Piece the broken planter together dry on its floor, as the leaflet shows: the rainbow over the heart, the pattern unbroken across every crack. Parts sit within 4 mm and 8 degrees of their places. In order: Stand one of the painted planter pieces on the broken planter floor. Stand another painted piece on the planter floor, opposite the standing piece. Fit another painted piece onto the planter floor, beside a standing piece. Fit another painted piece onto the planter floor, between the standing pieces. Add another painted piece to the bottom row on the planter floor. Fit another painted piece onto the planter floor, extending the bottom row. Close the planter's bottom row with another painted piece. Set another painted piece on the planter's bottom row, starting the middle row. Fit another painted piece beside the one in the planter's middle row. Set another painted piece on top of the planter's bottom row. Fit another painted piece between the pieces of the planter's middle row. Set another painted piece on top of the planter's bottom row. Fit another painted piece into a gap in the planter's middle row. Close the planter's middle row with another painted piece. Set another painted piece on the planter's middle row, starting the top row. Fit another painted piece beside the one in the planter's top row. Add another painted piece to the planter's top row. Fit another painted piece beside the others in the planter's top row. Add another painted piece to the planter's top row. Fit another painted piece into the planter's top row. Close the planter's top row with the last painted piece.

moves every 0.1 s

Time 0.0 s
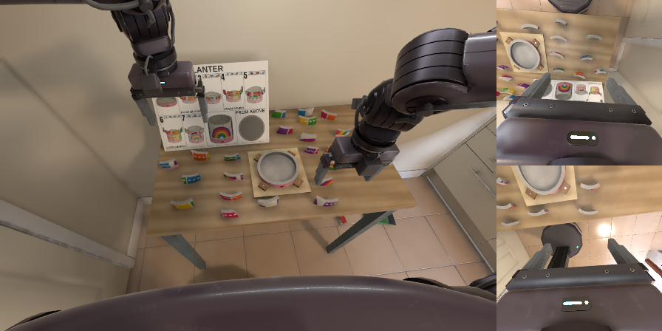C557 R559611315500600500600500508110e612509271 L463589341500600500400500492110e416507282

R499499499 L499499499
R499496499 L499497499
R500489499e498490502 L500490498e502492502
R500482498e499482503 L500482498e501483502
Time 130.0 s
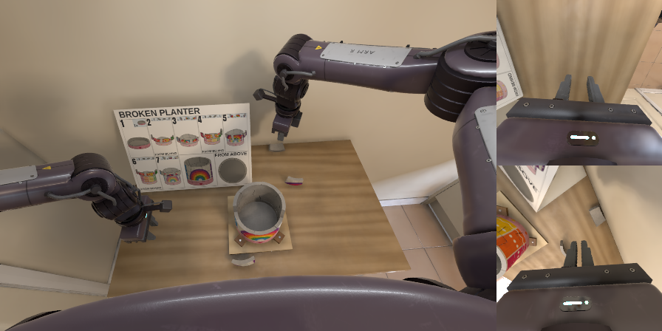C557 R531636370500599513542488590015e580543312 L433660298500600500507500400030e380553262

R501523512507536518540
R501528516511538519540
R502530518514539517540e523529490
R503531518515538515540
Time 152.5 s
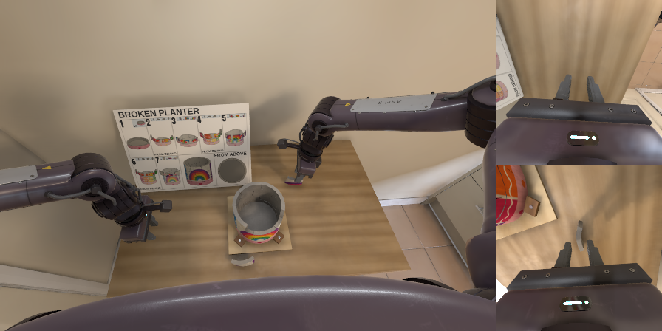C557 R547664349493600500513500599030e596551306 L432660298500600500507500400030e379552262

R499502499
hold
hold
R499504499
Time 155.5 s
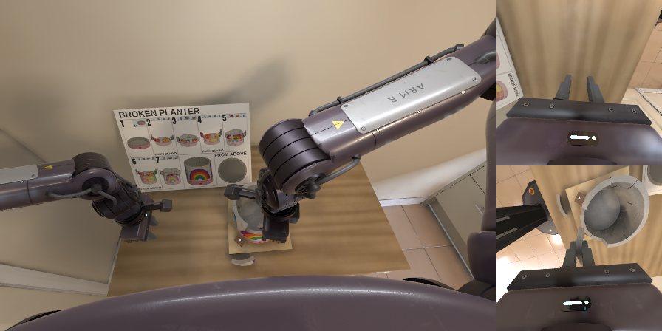C557 R514630291500600500511500599010e583532309 L433660298500600500507500400030e380552263

R469532499
R487538500
R499535500
R502521499
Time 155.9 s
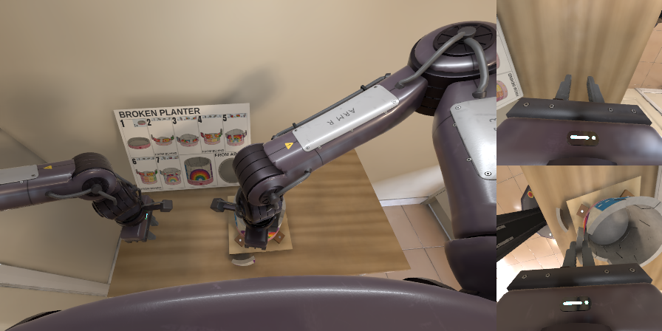C557 R509644291500600500511500599010e570541314 L433660298500600500507500400030e380552263

R501507499
hold
hold
hold
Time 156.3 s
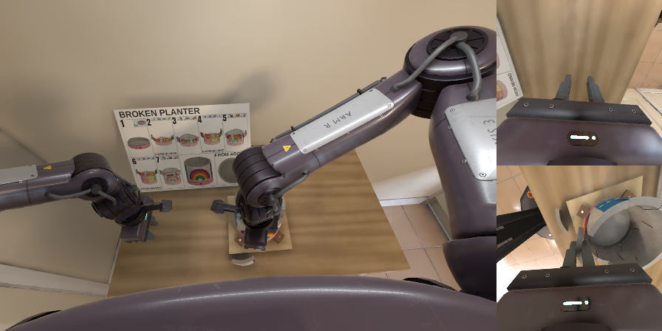C557 R509646291500600500511500599010e570543314 L433660298500600500507500400030e380552263

hold
hold
hold
R502500500
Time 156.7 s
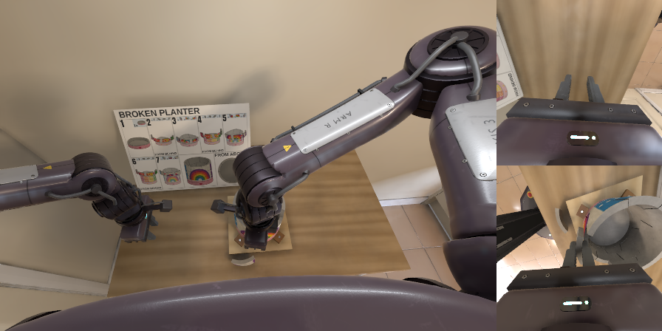C557 R509646291500600500511500599010e570543314 L433660298500600500507500400030e380552263

R502500502
R502500504
R503500506
R503501506
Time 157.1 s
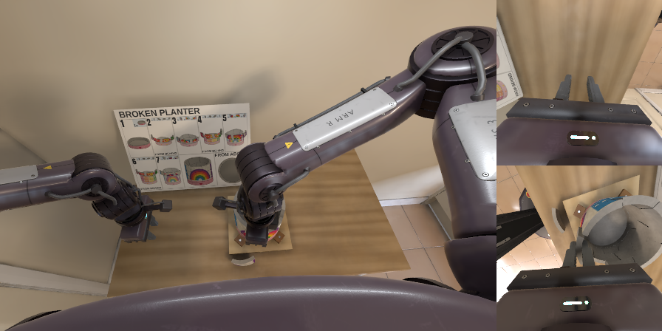C557 R509646294500600500511500599010e571543314 L433660298500600500507500400030e380552263

R503502505
R502502503
R501502501
hold
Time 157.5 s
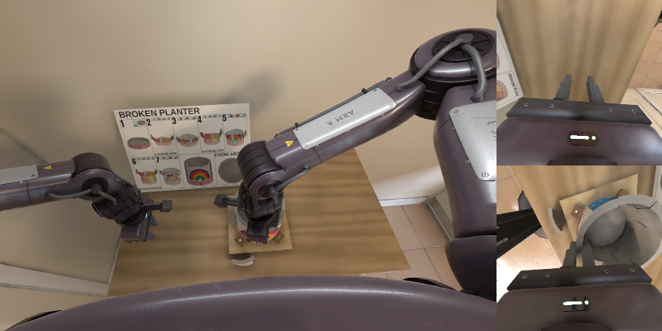C557 R510647295500600500511500599010e572543314 L433660298500600500507500400030e380552263

R501501499500500500520
hold
hold
hold
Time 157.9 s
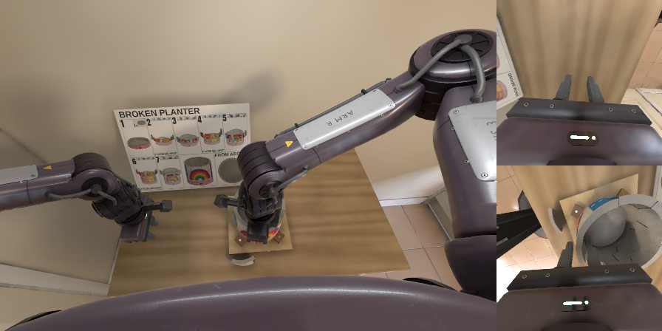C557 R510647295500600500511500599030e572543314 L433660298500600500507500400030e380552263

R501500499
hold
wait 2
R502489499 L507499497
R504478500e506483496 L517499494501500499500
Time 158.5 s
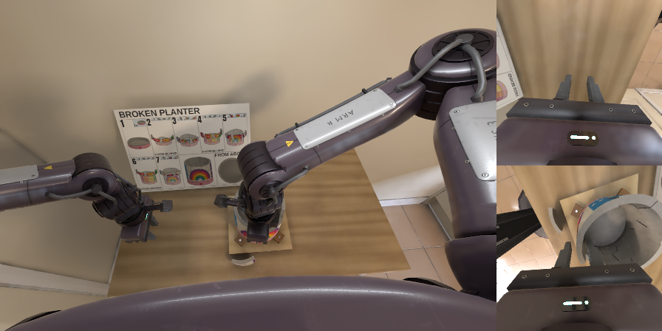C557 R510646295500600500511500599030e573542314 L434660298500600500507500400030e380553263

R516469503 L536499489503500498500
R532467505 L553499483504500498500
R551476510 L566499479504500497500
R566489514 L570499478504500496500
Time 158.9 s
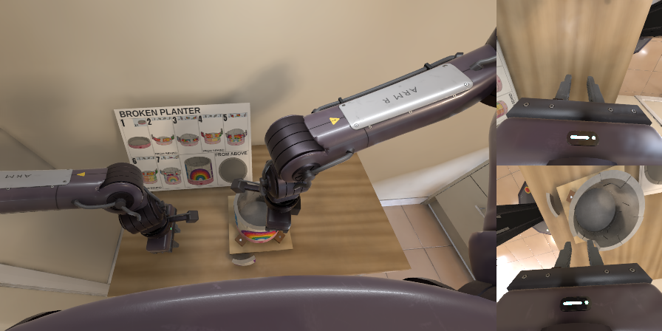C557 R523633298500600500511500599030e590534307 L455660292504600505507505400030e388556276

R571497515e570501456 L571499478505500496500e548516548
R571502515e562507450 L570500478505499496500
R570516515e553518449 L567502478504499496500
R567532514e544530451 L561504479504499496500
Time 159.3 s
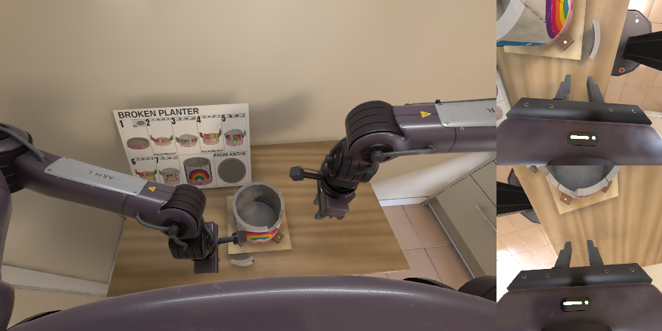C557 R553636306499600500511500599030e618538285 L484661283510599512509511401030e412565296

R558545512e530536462 L544507484503500497500
R546551510 L526508490502500498500
R527544505e506523491 L510506496
R510531502 L501503499
